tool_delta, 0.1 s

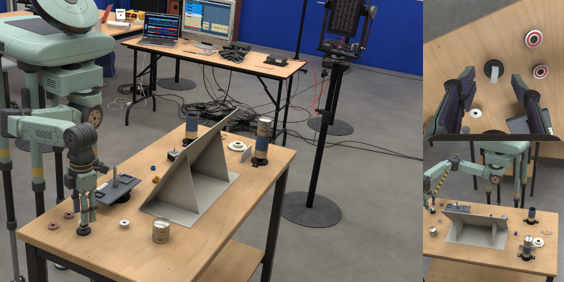R -313 820 1226, -1 100 0, -68 -1 74, 57. Base. Camera 1752, 3 41 91, 100 -8 0

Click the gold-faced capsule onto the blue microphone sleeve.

R497501520500500510486 B500500500
